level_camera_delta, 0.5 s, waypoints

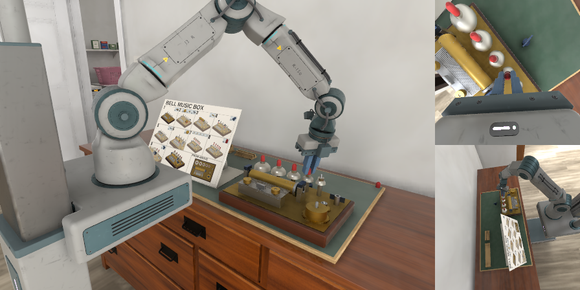R 285 333 778, -6 96 27, 97 -1 24, 14. Base. Camera 462, 0 31 95, 100 0 0

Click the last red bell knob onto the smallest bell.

R500497499500500500522 B500500499
